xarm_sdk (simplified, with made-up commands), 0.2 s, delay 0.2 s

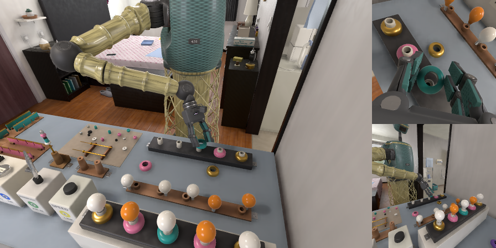R 643 20 100, 58 31 -75, 48 -88 0, 53. Camera 1251 -50 656, -79 0 -61, 1 100 -1
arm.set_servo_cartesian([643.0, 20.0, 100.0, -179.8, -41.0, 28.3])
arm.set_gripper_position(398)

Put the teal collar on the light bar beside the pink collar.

arm.set_servo_cartesian([634.4, 14.9, 95.8, -180.0, -40.6, 28.3])
arm.set_gripper_position(355)
